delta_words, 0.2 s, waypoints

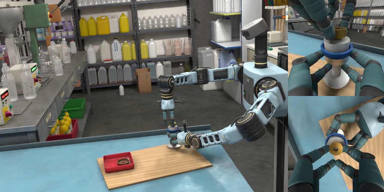R 77 627 1674, 0 100 0, -5 0 -100, 24, tips 18 -20 131, 19 20 131, -19 5 127, -19 -7 127. L 96 697 1669, -52 18 84, 85 0 53, 45, tips 19 32 130, 19 -29 131, -19 -15 131, -19 19 130. Base. Camera 771, -2 27 96, 100 8 0

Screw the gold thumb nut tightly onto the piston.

R right 1 down 1 away 6 cw 19 close 15t500510497i500484494m500497499r500504498 L right 0 tipaway 0 close 15t500475493i500538483m500535478r500464480 B500500500
